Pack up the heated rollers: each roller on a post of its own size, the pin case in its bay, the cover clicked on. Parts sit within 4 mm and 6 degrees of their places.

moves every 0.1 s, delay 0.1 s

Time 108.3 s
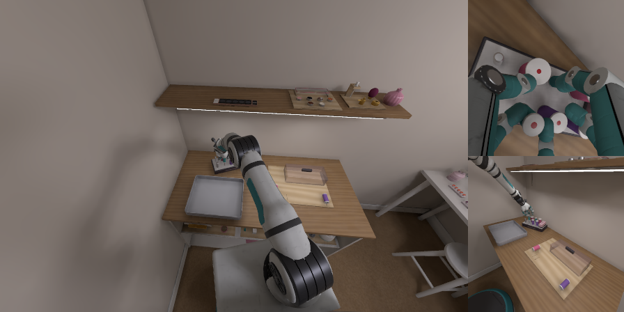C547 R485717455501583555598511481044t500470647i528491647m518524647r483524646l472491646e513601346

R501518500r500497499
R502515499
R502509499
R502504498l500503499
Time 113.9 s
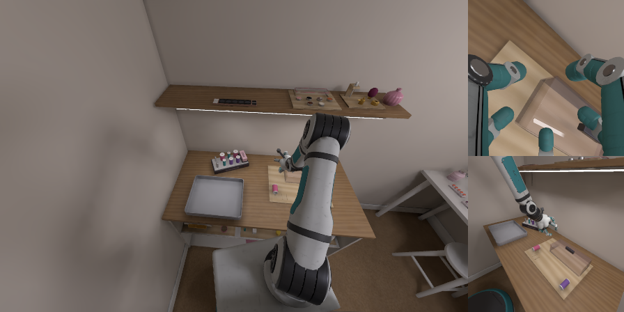C547 R591707424510573568596512474075t500455647i543486647m526537647r473537647l457486646e569572335

R548506479499502499500
R548506479
R547507479499502500500
R546508479499502500500
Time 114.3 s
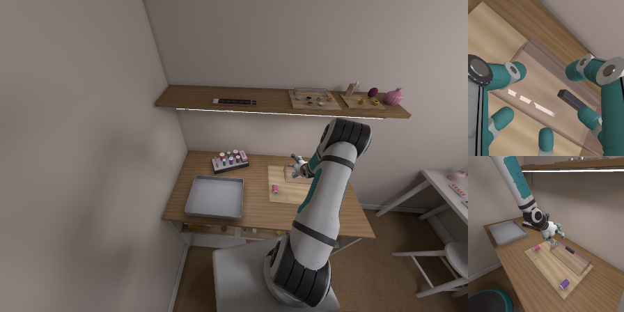C547 R612710415512573567595511471075t500455647i543486647m526537647r473537647l457486646e581574331

R546509479498501500500
R545510478498501500500
R545512478498502500500
R544513478498502499500
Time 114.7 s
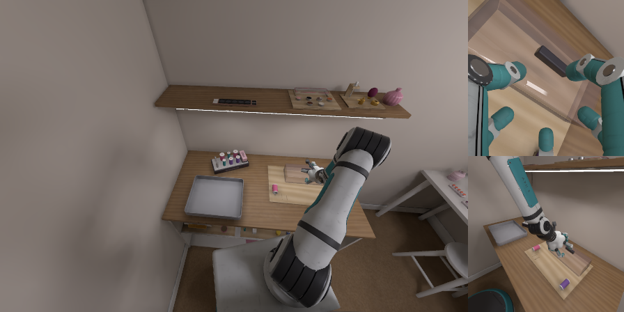C547 R632715406513575565595511469075t500455647i543486647m526537647r473537647l457486646e593579326

R543515478498502499500
R541518479498501500500
R534520482498501500500
R526520485498501500500
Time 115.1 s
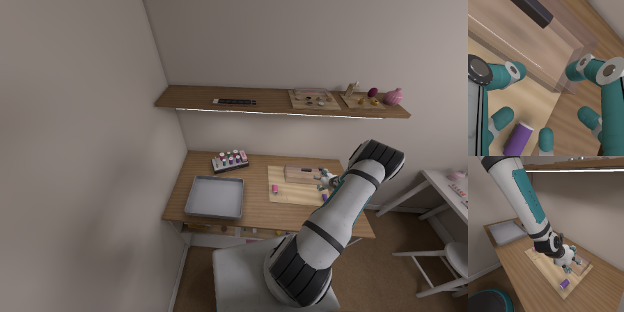C547 R651722398514577562594510467075t500455647i543486647m526537647r473537647l457486646e603587322

R515517491
R507513496
R502507498
hold
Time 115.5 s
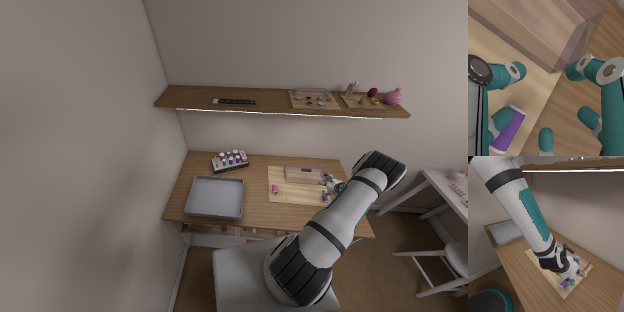C547 R659730394514578561594509466075t500455647i543486647m526537647r473537647l457486646e608595320

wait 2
R499499499
hold
R497499499
hold
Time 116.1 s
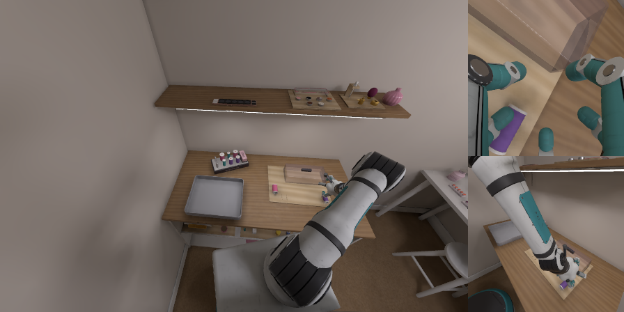C547 R659731393514578561594509466075t500455647i543486647m526537647r473537647l457486646e608596320

hold
hold
R499504498
R498509497
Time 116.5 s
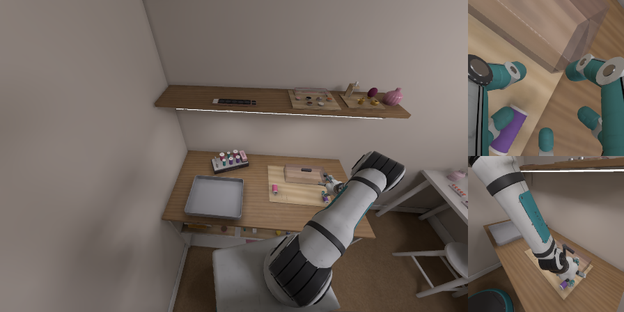C547 R659731393514578561594509466075t500455647i543486647m526537647r473537647l457486646e608596320

R498514496
R499517497500501500500
R499518498
R499515499500500500500t500502500i498500500m499498500r501499500l501500500
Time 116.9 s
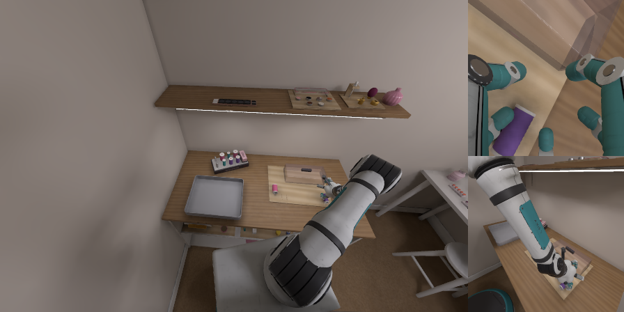C547 R658737393515578560593509466075t500455647i543486647m526537647r473537647l457486646e609601321

R499511499t500505500i495501500m497496500r503496500l505501500
R499506499t500505500m497496500r505493500l508502500
R499503498t500505500i495502500m497496500r503496500l509503500
R499502497t500505500i495502500m497496500r503496500l504502500
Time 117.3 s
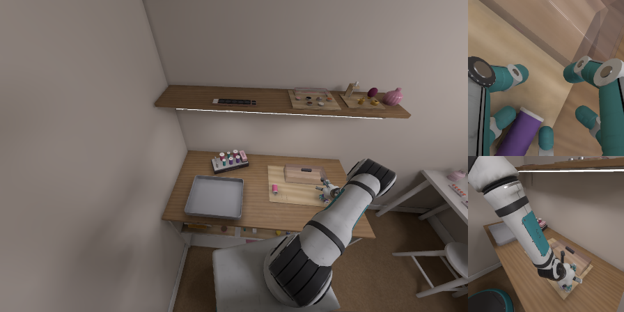C547 R658743393514578560593509466067t500459647i539487647m524534647r476534647l460487646e610605322

R499501497t500505500i495502500m497496500r502497500l504501500
R499500497t500502499i497501499m498498499r502497499l502501499
R499500497t500503499i494502498m497495498r504494498l506502498
R499500497t500502499m497496498l505503498
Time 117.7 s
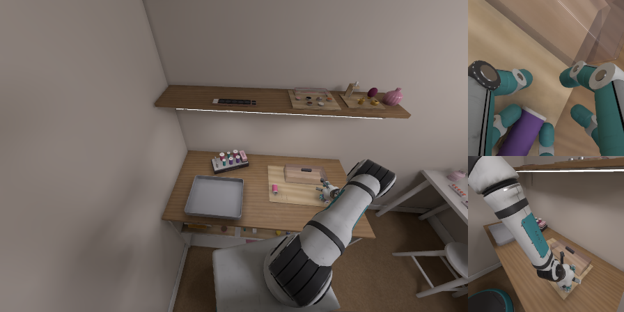C547 R658744392515578560593509466057t500464646i534489647m521529646r479530647l466488646e610606321

Rt500505499i494502498m496495498r504493498l507503498
hold
hold
Rt500497502i505498503m503504503r495501502l496502502
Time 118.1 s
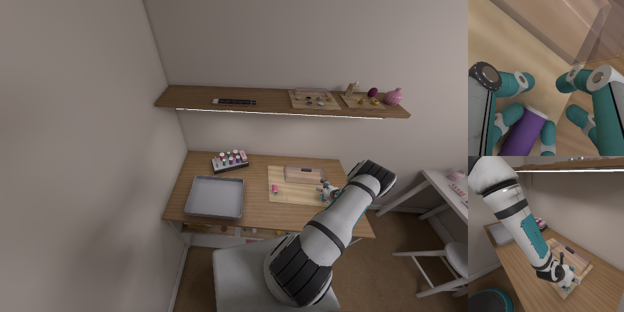C547 R658744391515578560593509466047t500468645i528491644m518524644r483528645l470487645e610606321

R500499499i506498503r494501502l494503503
Rm503504502r494501501l494503502
R499498499l496503501
R499497499t500499500i501500500r497499500
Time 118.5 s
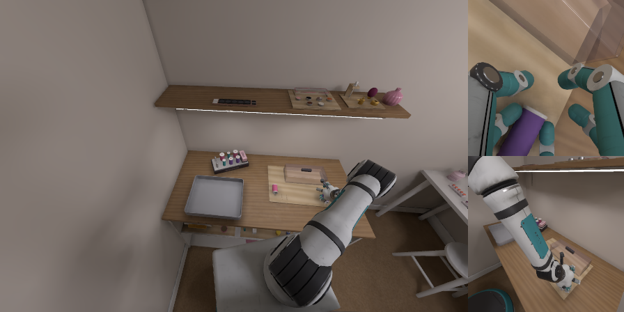C547 R658744391514578560593509466054t500466647i532489647m520528647r480530647l466488647e610606321

R499495499r498498500l499503500
R499491499
R499486499r500497500l501503499
R500482499l502502499
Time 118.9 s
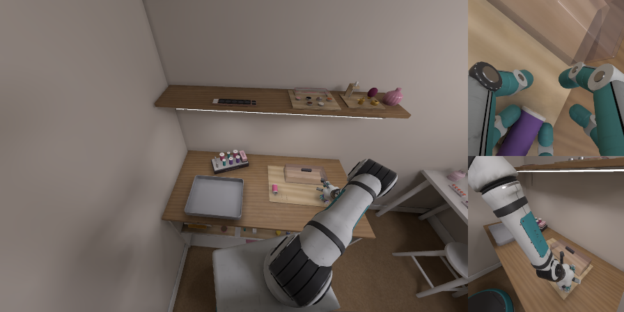C547 R658742391514578560593509465056t500465647i533489647m520528647r477530647l464489648e610604321

R500480499r501496499l503502498
R499479499
R499482499r501496499l503502499
R499486499r501496499l503503499
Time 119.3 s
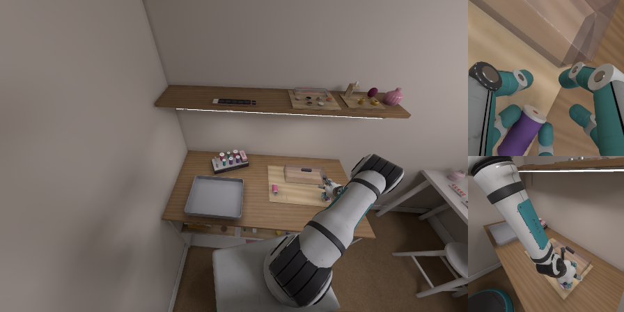C547 R658735391515578560593509465056t500465647i533489647m520529647r478530647l465489647e609598320

Rl503503499
R499497499r501496499l503503499
Rr501495499l503503499
hold
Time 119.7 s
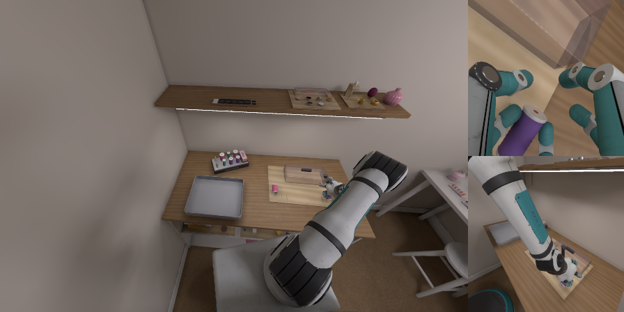C547 R658731391515578560593509466055t500465647i533489647m520529647r479529647l466489647e608595320

Rl503504499
Rl504504499
R499498499r500496499
R497493500
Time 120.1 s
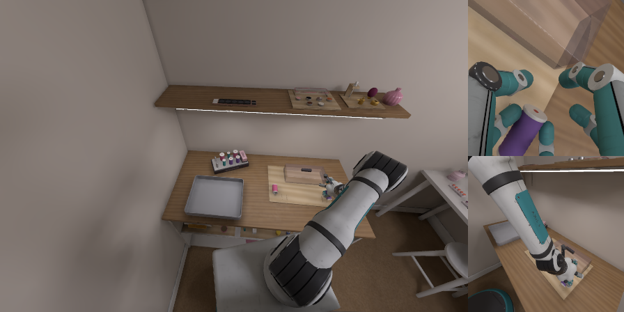C547 R658731391515578560593509466054t500465647i533489647m520529647r480529647l466488647e608595320

R494486502r499495498
R486480507l503505499
R477477512501500500500
R468477518502499500500l502505499
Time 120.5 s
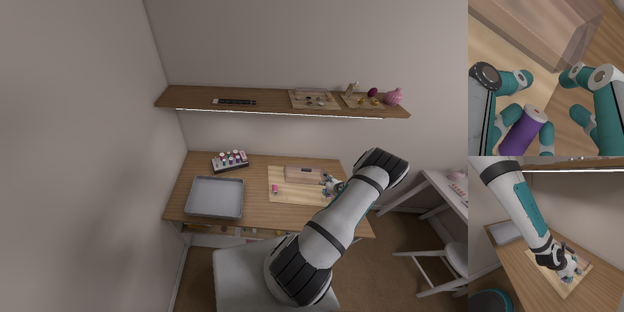C547 R655726393514578560593509466054t500465647i533489647m520529647r480529646l467488647e606590320

R461478521503499500500
R456480523504499500500
R455482523504499500500
R455484523504499500500r498495500l502505499
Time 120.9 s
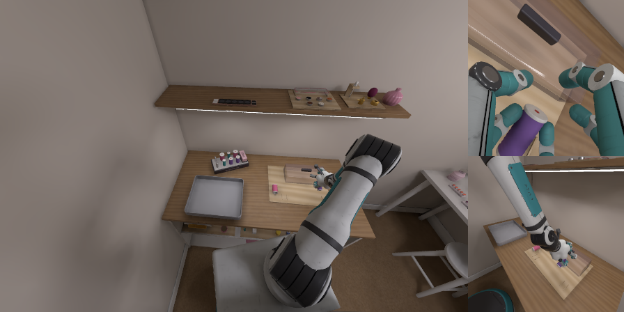C547 R640717402514576564594511467054t500465647i533489647m520529647r480529646l467489647e597581324

R455485523505498500500
R454486522505498500500l502506499
R453487522504499500500r499494499
R453488522504499500500
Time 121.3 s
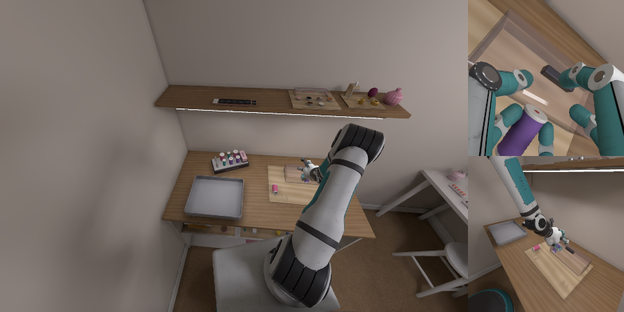C547 R620711413513571569594512469055t500465647i533489647m520529647r479529647l467489647e586576329

R453489522504498500500
R453490521504498501500
R453490521505499501500r500493499
R453490520505499500500r500493498
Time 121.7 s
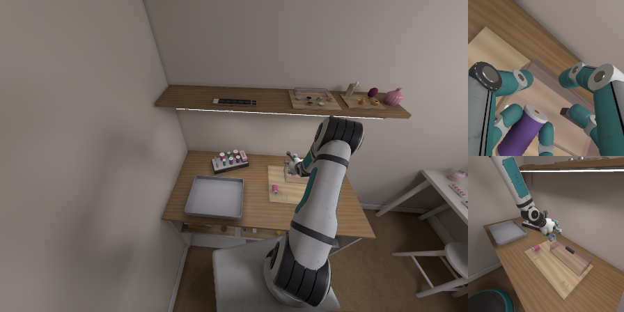C547 R600707423511568573595514472055t500465647i533489647m520529647r479529647l467489647e574573334

R452491520504498500500
R452492520504498501500
R452492520505499501500r499493498
R452492519505499500500l502506498
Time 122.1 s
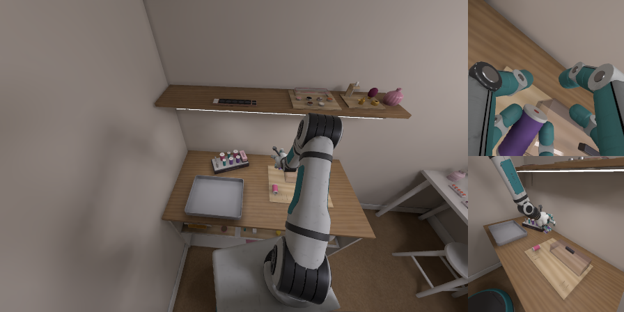C547 R580703432509563577595517475054t500465647i533489647m520529647r480529647l466489647e562573338

R452493519505498500500
R452494519504498501500l503506498
R451494519504498501500
R451494518505498501500
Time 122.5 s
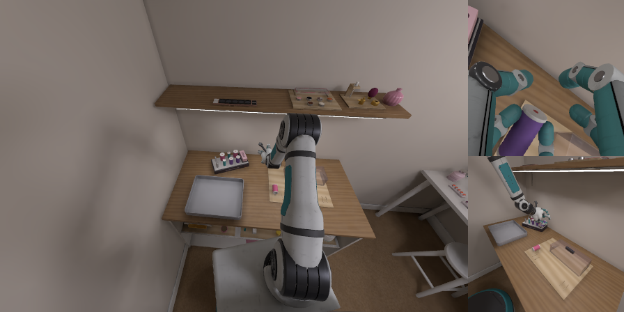C547 R559700441508558581596519478054t500465647i533489647m520529647r480528646l466489647e550574341

R451495517505499501500
R452495517505499501500l504506498
R451496517504498501500
R451496516504498501500r498494499l504507498
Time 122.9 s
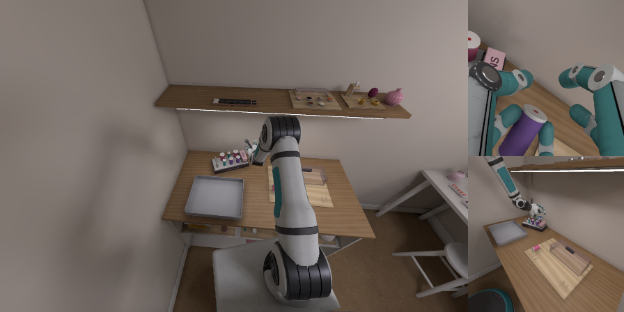C547 R537698449506552585596521481054t500465647i533489647m520529647r480528646l466489647e538578343

R451497516505498501500
R451498515505498501500
R451499515504498501500l504507499
R451499515504498501500
